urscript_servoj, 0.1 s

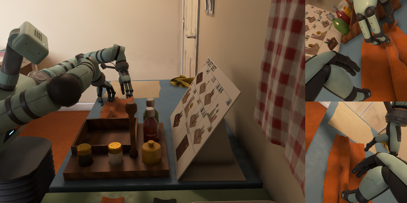R joints 135 35 -79 102 105 -68 63, 489 148 66, 0 0 -100, 51 86 0, 39, tips 13 13 104, 18 65 106, 3 65 105. L joints 87 89 -39 108 135 -82 7, 566 240 64, -1 0 -100, -50 87 0, 40, tips 13 -13 104, 18 -66 105, 4 -66 105. Torso joints 45. Base. Camera 693 -913 482, 0 93 -37, 100 -1 -2
servoj([2.3549, 0.6101, -1.3858, 1.7750, 1.8298, -1.1811, 1.0930]) # right
rq_move(130) # right
set_thumb([0.013, 0.013, 0.104]) # right
set_index([0.018, 0.065, 0.106]) # right
set_middle([0.003, 0.065, 0.105]) # right
servoj([1.5101, 1.5567, -0.6859, 1.8859, 2.3609, -1.4290, 0.1148]) # left
rq_move(128) # left
set_thumb([0.013, -0.013, 0.104]) # left
set_index([0.018, -0.066, 0.105]) # left
set_middle([0.004, -0.066, 0.105]) # left
set_torso([0.045])
set_base([0.000, 0.000, 0.0000])

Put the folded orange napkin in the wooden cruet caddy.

servoj([2.3135, 0.5899, -1.3448, 1.7413, 1.8604, -1.1645, 0.9329]) # right
set_middle([0.003, 0.066, 0.105]) # right
servoj([1.5345, 1.4908, -0.6889, 1.8316, 2.4089, -1.4998, 0.0336]) # left
rq_move(127) # left
set_base([0.000, 0.000, 0.0002])
